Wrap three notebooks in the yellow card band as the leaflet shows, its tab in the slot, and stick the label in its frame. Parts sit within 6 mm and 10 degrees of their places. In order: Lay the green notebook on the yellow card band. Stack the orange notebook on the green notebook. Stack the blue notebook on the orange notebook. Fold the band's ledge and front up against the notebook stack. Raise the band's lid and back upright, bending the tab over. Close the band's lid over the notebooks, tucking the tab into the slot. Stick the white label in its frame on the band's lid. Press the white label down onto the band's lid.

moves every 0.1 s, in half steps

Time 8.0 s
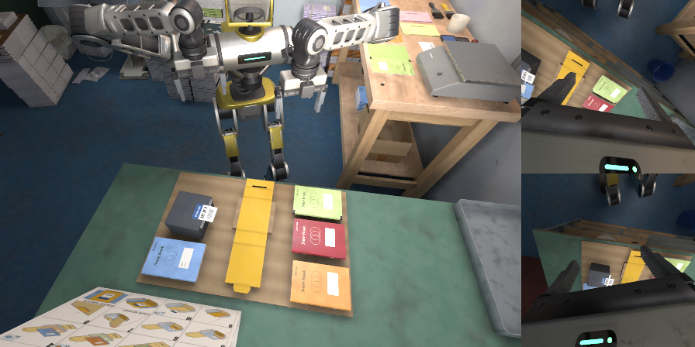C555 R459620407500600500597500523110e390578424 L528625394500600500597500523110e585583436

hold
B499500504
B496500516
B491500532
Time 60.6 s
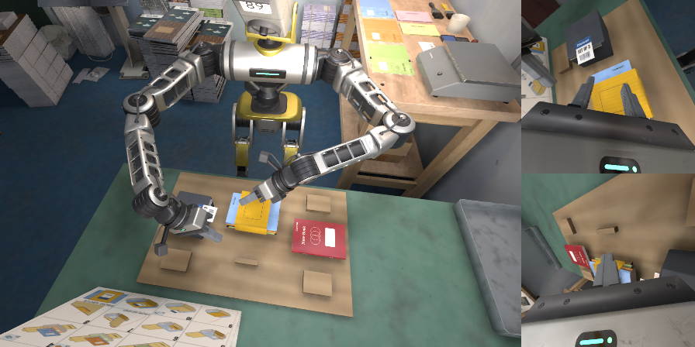C555 R472668314562578489423563513000e418619389 L490668346430571502553551568049e593625377

R475496491500500496500 L474492476476530502500
R490498494 L477490476477530503500
L478492474477530503495
L476492477477530503500
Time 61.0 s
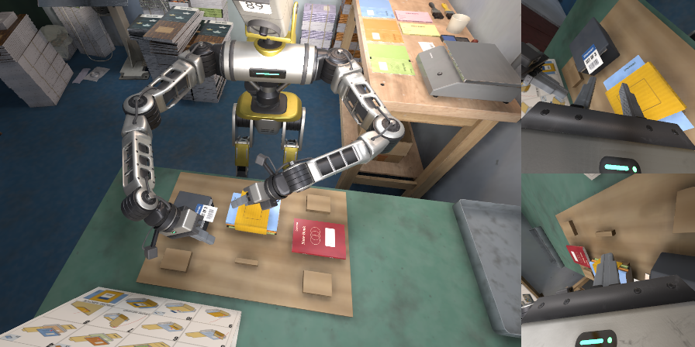C555 R469667313563577489424564513000e418620389 L485666341429570506565562544044e586627375

L474496481477530503500
L469500485477530503500
L466506490477530501500
L463510493477530501500
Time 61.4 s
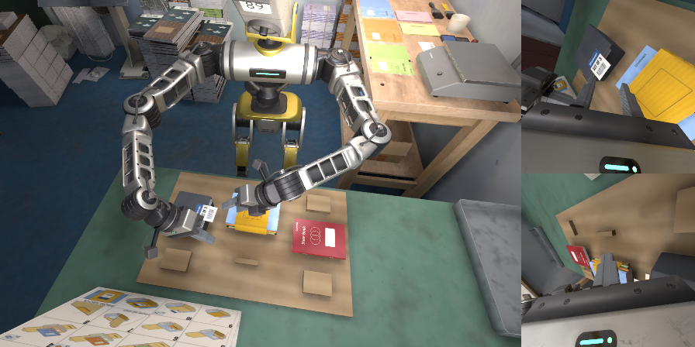C555 R469667313563577489424564513000e418620389 L479666338429570510571568518044e577629373

L462512495477530503500
L465514497479528504500
L470512497480524503500
L476508498486518501500
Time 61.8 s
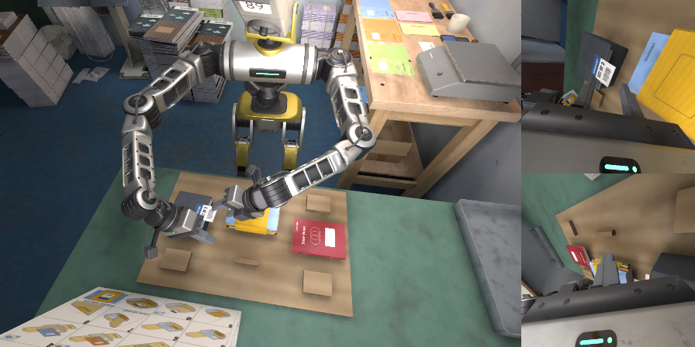C555 R469667313563577489424564513000e418620389 L471669337430570514570571492044e568631372

L485506498491512500500
L494504499496506500500
L498500499
hold
hold
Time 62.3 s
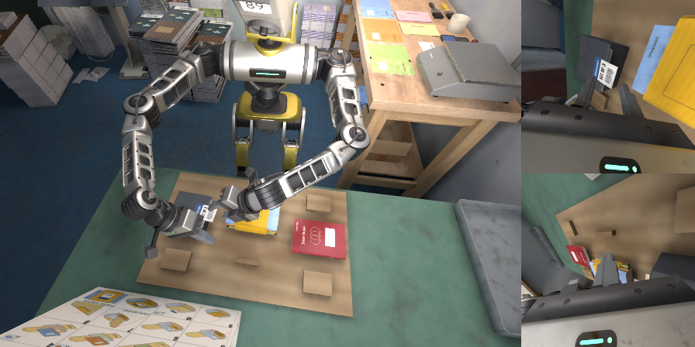C555 R469667313563577489424564513000e418620389 L469669337431571515569571485044e565632372

hold
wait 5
L493506501
L485516503
L478524506
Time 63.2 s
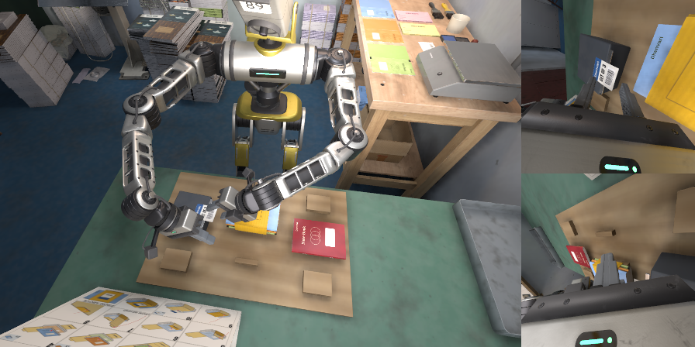C555 R469667313563577489424564513000e418620389 L467671337431571515569571485044e563632372

L475526507
L479520504
L486514504
L495508502
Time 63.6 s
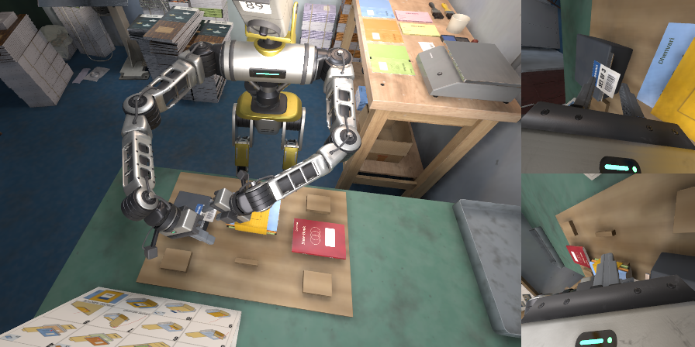C555 R469667313563577489424564513000e418620389 L463675338431571515569571485044e560634372

hold
hold
L500498500500500500460
L500498500500500500460
L500500500500500500460
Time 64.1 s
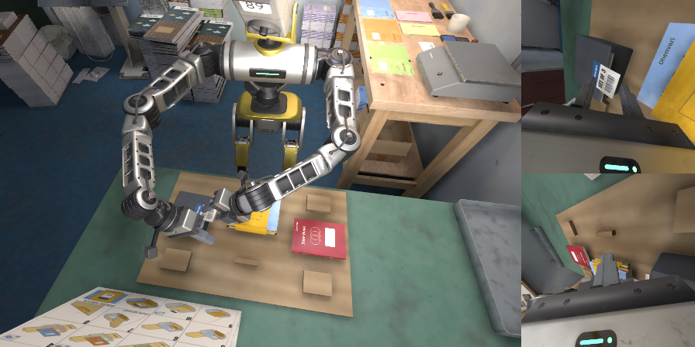C555 R469667313563577489424564513000e418620389 L463675338431571515569571485044e559634372

hold
hold
L498498499499500502476
hold
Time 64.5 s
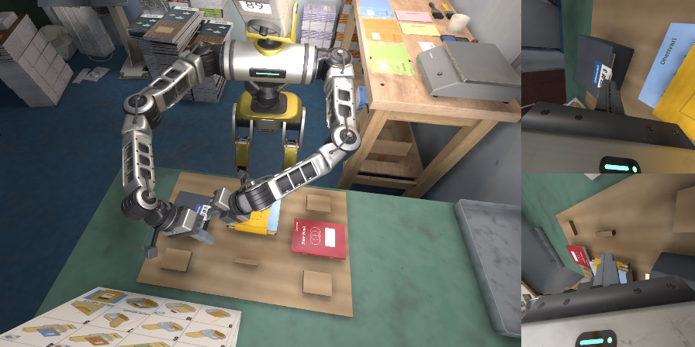C555 R469667313563577489424564513000e418620389 L463675338431570515569571485000e559634372

hold
L503504499501500498500
L503498499
L502488501
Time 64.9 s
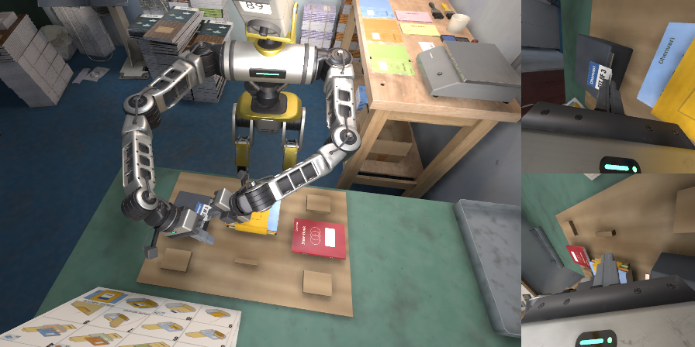C555 R469668313563577489424564513000e418620389 L463674338431571515569571485000e559634372

L503478499
L505470498
L513462498e515472494
L518458496
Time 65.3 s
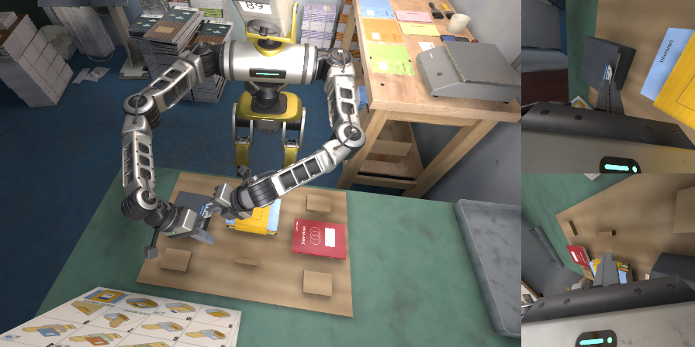C555 R469667313563577489424564513000e418620389 L465668338431571515569571485000e561631372

L515466497
L510476499
L505486498
hold
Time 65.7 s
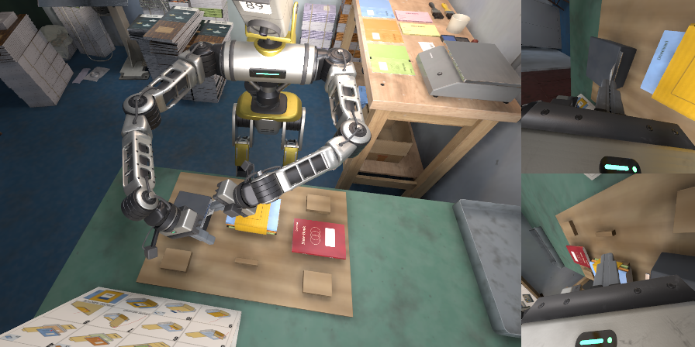C555 R469667313563577489424564513000e418620389 L467663337431571515569571485000e564627371

hold
hold
hold
L505500503500492500500
